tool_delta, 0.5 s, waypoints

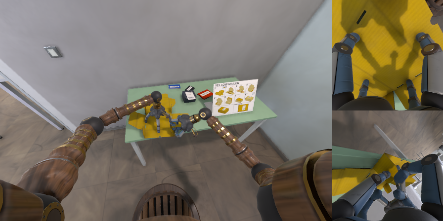R 60 759 475, -68 73 7, -73 -68 7, 16, tips 0 -1 179, 34 0 132, 0 34 132, -34 0 132. L -69 799 583, 0 100 0, 7 0 -100, 195, tips 0 110 179, 109 0 179, 0 -109 179, -110 0 179. Base. Camera 817, 0 75 66, 100 0 0

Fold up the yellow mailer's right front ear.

R506505551500500500497t500504498i500500500m500500500r500500500 L500502519500499500490t500493502i495499502m502505502r505498502 B500500500
